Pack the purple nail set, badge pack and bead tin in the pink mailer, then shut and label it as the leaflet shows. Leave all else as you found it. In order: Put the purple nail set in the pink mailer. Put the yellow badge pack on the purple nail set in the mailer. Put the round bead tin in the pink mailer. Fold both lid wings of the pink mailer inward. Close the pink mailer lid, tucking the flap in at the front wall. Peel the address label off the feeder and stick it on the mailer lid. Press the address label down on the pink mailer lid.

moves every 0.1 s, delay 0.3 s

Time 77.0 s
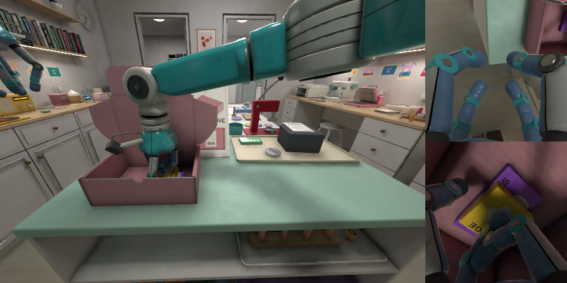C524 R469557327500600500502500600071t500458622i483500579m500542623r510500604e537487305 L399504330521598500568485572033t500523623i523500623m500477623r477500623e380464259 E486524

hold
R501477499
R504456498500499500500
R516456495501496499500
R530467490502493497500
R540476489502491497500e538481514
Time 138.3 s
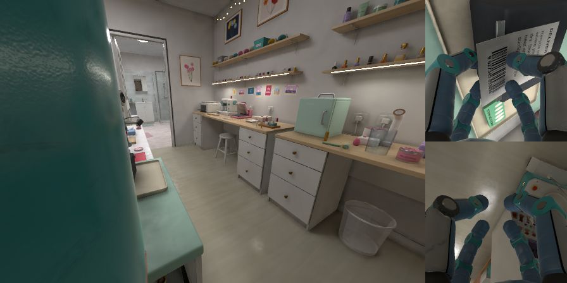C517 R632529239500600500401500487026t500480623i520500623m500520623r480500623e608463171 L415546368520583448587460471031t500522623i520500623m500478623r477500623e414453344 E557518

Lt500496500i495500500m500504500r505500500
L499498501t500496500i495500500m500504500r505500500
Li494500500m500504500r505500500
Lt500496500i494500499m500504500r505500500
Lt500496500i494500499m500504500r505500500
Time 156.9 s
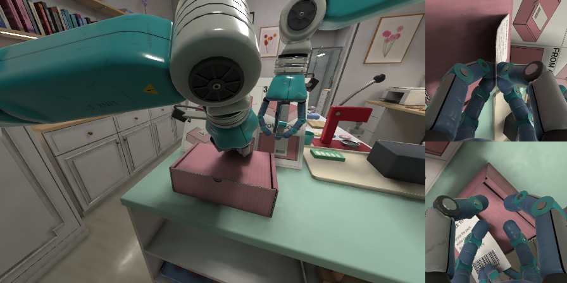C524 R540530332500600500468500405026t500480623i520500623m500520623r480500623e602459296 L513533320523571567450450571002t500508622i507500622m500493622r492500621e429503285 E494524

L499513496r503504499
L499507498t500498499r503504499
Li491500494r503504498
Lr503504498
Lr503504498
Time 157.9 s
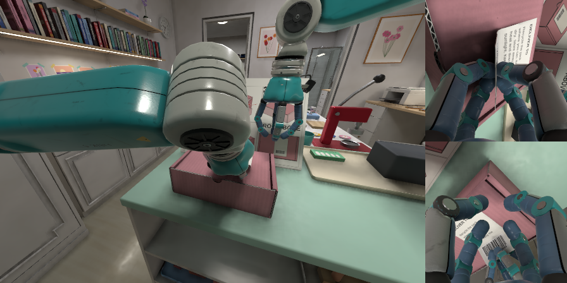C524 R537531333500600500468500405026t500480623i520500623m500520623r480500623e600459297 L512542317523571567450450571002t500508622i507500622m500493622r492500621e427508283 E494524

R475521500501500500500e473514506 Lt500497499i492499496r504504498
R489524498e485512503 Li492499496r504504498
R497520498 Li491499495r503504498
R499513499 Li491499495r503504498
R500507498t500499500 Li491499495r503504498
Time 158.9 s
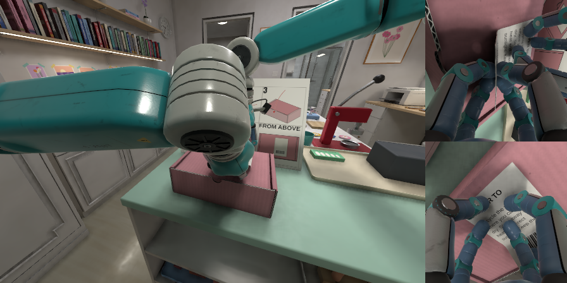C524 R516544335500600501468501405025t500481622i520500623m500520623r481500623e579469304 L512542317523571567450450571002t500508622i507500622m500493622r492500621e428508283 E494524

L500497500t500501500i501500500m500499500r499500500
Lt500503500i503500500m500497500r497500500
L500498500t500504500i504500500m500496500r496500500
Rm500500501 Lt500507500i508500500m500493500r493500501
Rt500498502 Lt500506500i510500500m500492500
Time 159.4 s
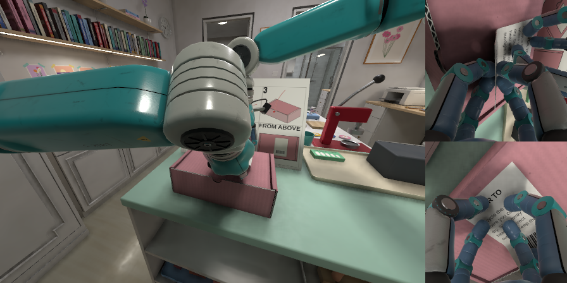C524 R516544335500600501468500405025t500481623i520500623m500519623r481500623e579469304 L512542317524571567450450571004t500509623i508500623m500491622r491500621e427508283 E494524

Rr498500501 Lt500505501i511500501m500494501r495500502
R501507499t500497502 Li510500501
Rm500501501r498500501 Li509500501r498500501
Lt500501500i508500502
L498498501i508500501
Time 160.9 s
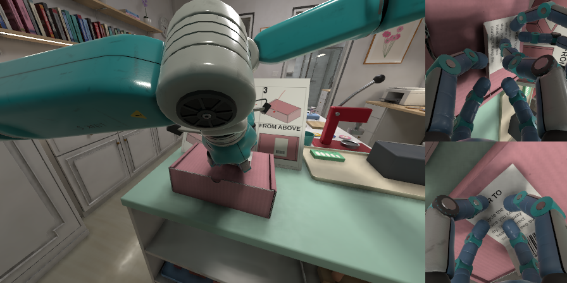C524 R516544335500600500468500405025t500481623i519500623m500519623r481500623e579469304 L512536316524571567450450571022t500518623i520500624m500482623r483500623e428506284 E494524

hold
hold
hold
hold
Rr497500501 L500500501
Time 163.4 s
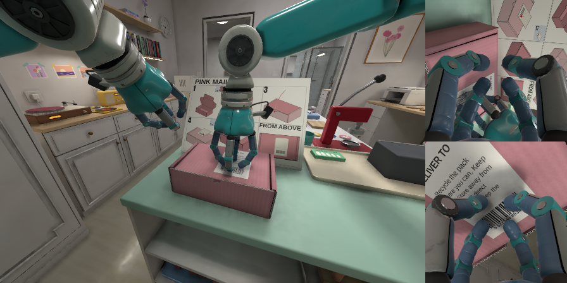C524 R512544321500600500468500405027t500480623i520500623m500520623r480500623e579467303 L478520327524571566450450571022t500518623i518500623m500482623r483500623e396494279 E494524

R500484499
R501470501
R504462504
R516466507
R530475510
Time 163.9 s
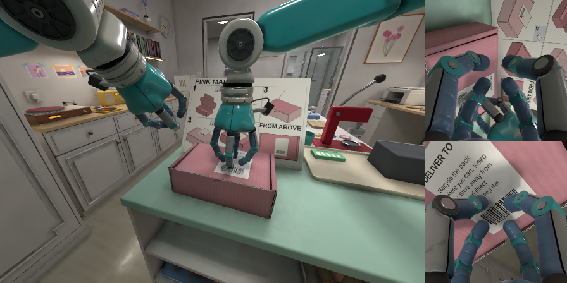C524 R512540322500600500468500405027t500480623i520500623m500520623r480500623e579466303 L478520327524571566450450571022t500518623i518500623m500482623r483500623e396494279 E494524

R540482512e532488491
R543486512e533490489
R543487512e533494488
R543488512e531495487
R529491508
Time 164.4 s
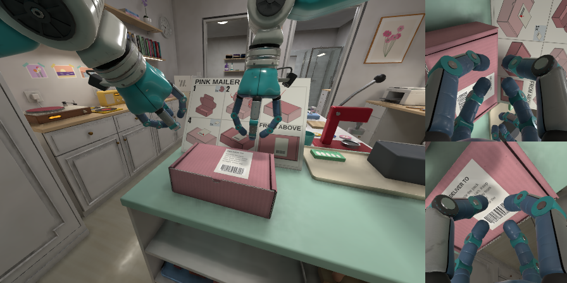C524 R528525328499600500468500405027t500480623i520500623m500520623r480500623e594456299 L478519327524571567450450571022t500518623i518500623m500482623r483500623e396494279 E494524

R511496502
hold
R500499499
hold
hold
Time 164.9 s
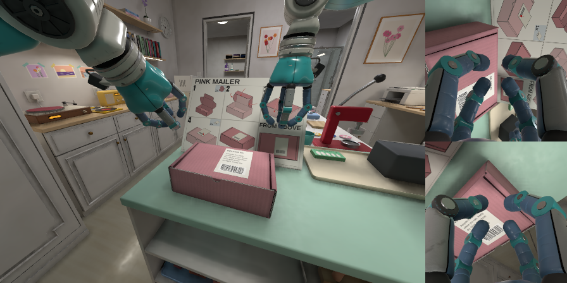C524 R541522331500600500468500405027t500480623i520500623m500520623r480500623e603455295 L478519327524571567450450571022t500518623i518500623m500482623r483500623e396494279 E494524

L500499498
hold
L500498498
hold
hold
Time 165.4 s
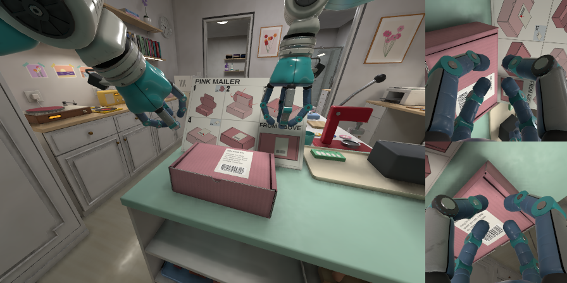C524 R541522331500600500468500405027t500480623i520500623m500520623r480500623e603455295 L478519327524571567450450571022t500518623i518500623m500482623r483500623e396494279 E494524

L500499499
hold
hold
hold
hold
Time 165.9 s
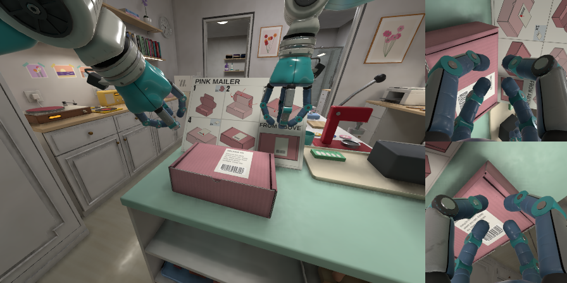C524 R541522331500600500468500405027t500480623i520500623m500520623r480500623e603455295 L478519327524571567450450571022t500518623i518500623m500482623r483500623e396494279 E494524

hold
hold
hold
hold
hold
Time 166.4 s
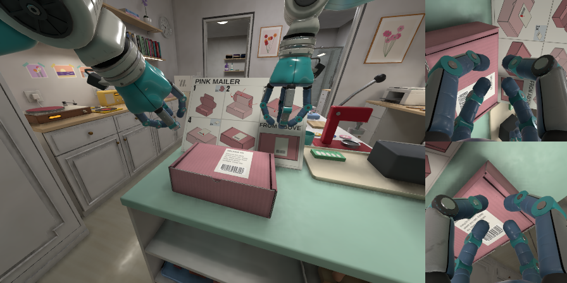C524 R541522331500600500468500405027t500480623i520500623m500520623r480500623e603455295 L478519327524571567450450571022t500518623i518500623m500482623r483500623e396494279 E494524

hold
hold
hold
hold
hold
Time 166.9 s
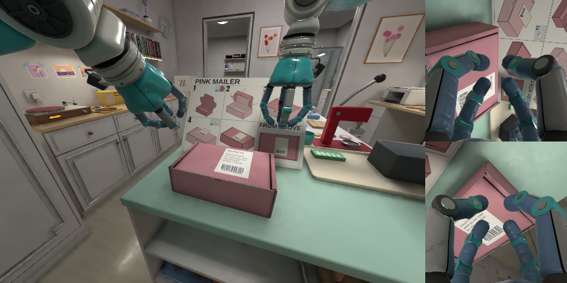C524 R541522331500600500468500405027t500480623i520500623m500520623r480500623e603455295 L478519327524571567450450571022t500518623i518500623m500482623r483500623e396494279 E494524

done
